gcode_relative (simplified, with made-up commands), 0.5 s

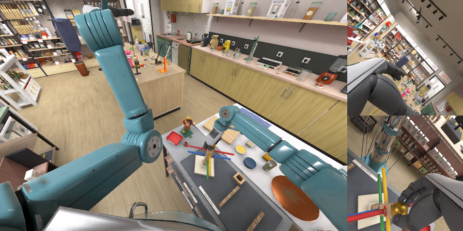R 465 -159 292, 23 -22 -95, -58 75 -32, 25, tips 15 25 124, 25 66 125, 7 66 125. L 568 267 835, 99 -15 5, -15 -99 0, 96, tips 15 12 123, 21 -106 124, 4 -106 125. Base. Camera 91 10 852, 72 9 -69, 13 -99 0

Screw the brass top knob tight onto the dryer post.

T1 G91 G1 X3.2 Y1.0 Z-0.2 A0.2 B-0.1 C-58.0 S10.4
